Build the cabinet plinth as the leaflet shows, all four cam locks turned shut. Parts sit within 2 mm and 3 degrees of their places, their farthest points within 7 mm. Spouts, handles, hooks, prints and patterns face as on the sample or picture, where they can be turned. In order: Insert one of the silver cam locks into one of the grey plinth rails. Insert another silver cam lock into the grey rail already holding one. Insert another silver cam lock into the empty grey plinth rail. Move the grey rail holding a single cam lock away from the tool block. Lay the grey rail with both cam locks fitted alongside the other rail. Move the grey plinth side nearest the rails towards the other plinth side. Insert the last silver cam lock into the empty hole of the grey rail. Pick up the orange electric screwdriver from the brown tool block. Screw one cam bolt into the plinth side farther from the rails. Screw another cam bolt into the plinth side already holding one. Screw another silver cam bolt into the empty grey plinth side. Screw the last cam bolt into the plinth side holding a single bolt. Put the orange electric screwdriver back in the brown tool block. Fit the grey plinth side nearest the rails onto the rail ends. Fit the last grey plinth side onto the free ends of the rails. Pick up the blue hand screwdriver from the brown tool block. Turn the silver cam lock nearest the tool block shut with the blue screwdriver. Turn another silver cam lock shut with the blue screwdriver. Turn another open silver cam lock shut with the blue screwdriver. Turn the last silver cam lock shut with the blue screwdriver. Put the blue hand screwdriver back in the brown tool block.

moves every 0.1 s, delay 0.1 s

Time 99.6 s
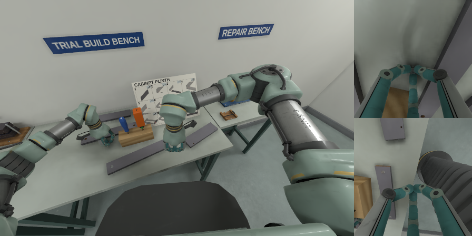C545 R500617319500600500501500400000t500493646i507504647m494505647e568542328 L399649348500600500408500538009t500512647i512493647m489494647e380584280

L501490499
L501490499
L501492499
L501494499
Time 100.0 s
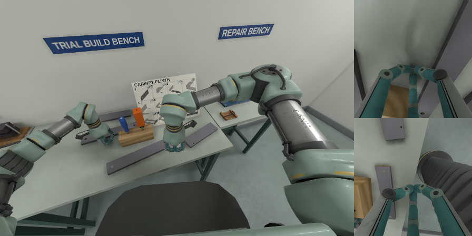C545 R500617319500600501501501400000t500493646i507504647m494505647e568542328 L399647348500600500408500538009t500512647i512493647m489494647e380583280

hold
hold
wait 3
L501490499
L500482499501502501500
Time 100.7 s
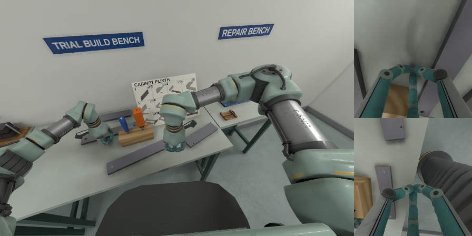C545 R500617319500600501501501400000t500493646i507504647m494505647e568542328 L399646348500600500408500538009t500512647i512493647m489494647e379583280

L495480501504510504500
L486483502508520509500
L469488506510535512500
L451491508510547513500
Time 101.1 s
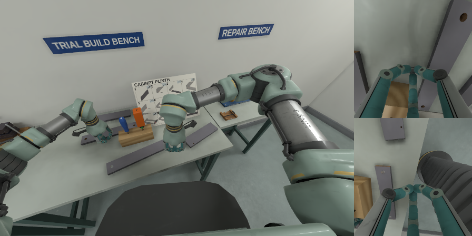C545 R500617319500600500501500400000t500493646i507504647m494505647e568542328 L398642349497600504411495546009t500512647i512493647m489494647e377580279

L438491510505556511500e483475485
L431490510500559508500e487467494
L436490508495556504500e495466507
L446490506491552500500e505474517
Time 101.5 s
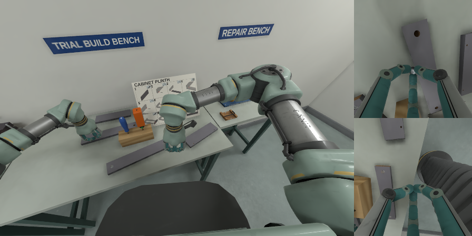C545 R500617319500600501501501400000t500493646i507504647m494505647e568542328 L380639352490598515450482585009t500512647i512493647m489494647e372573275

L458491504489548498500e513482526
L473493503488544497500
L485497501489537497500
L494503500492525498500
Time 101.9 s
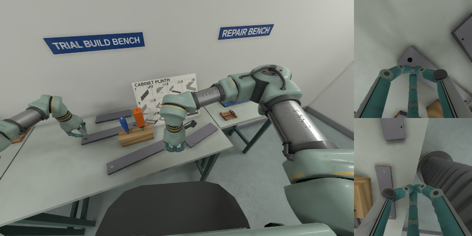C545 R500617319500600500501500400000t500493646i507504647m494505647e568543328 L364638354499600506507495600009t500512647i512493647m489494647e376565283

L498508498495514500500
hold
L501504497
Lt500495498i492503496m508504495
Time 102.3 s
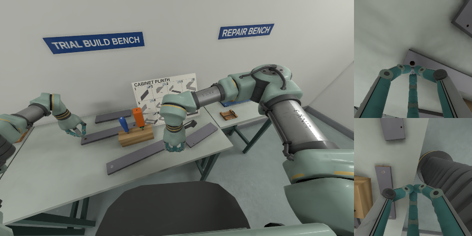C545 R500617319500600500501500400000t500493646i507504647m494505647e568542328 L363640354500600500523500597009t500512647i512493647m489494647e378565286

hold
R501499499
hold
hold
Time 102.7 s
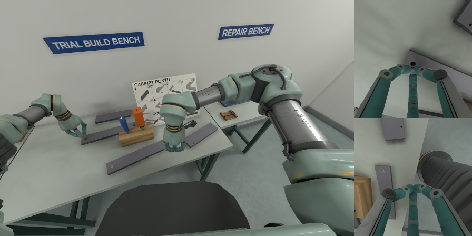C545 R500616319500600501501501400000t500493646i507504647m494505647e568542328 L363640354500600500524500597009t500512647i512493647m489494646e378566286

hold
hold
hold
L502497498
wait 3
L501504499501500499500
L500509499
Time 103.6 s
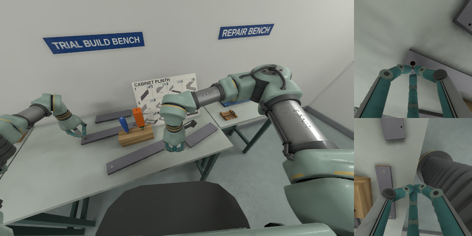C545 R500617319500600500501500400000t500493646i507504647m494505647e568542328 L363640354500600500524500597009t500512647i512493647m489494646e378566286

L500511500
L501509500
L502507499
L502506499
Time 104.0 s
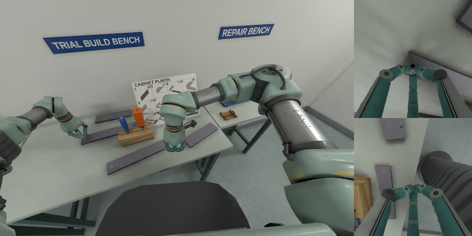C545 R500617319500600500501500400000t500493646i507504647m494505647e568542328 L363644354501600500524499597009t500512647i512493647m489494646e379568287

L501506498
L501505498
L501503498
hold
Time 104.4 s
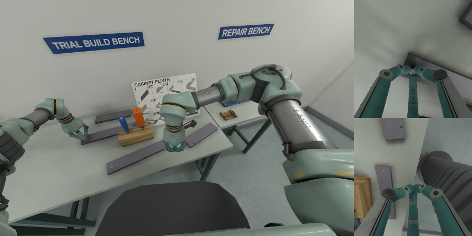C545 R500617319500600501501501400000t500493646i507504647m494505647e568542328 L362646354501600500524499597009t500512647i512493647m489494646e380569287

hold
hold
L502498498
hold
Li493504496m508503496
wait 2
Lt500498499i496502498m504502498
Lt500501500i499500500m500501500
Lt500502500i501499500m499499500
Lt500503500i502499500m498499500
Lt500504500i503498500m497498500
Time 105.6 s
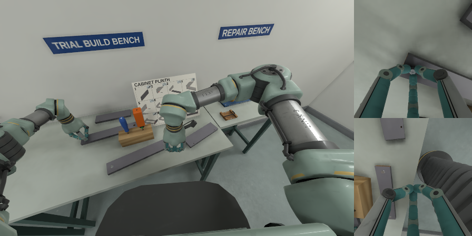C545 R500617319500600501501501400000t500493646i507504647m494505647e568542328 L362646354501600500524499597013t500514647i513492647m487493647e380569287

Li503498500m497498500
Lt500503500m498499500
Li501500500m499499500
hold
hold
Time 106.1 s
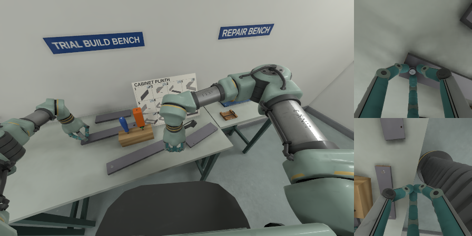C545 R500617319500600501501501400000t500493646i507504647m494505647e568542328 L363646354501600500524499597020t500518647i516491647m484491647e380569287

L502496498
L502494498
L501491498
L501490498
L501491498
